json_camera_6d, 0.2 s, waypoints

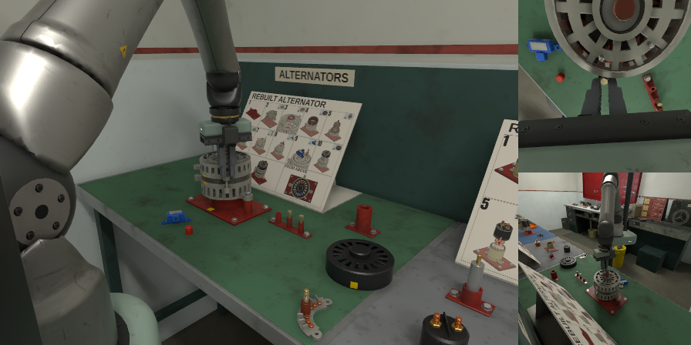R -76 -3 866, 1 95 32, 93 -13 36, 9. Base. Camera 404, -1 -95 -32
{"arm": {"position": [-0.076, -0.003, 0.866], "rotation": [-0.379, -0.296, 0.877, 0.925, -0.128, 0.357], "gripper": 0.009}, "base": [0.000, 0.000, 0.000]}

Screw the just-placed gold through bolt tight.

{"arm": {"position": [-0.079, -0.003, 0.865], "rotation": [0.091, -0.322, 0.942, 0.996, 0.023, -0.088], "gripper": 0.006}, "base": [0.000, 0.000, 0.000]}
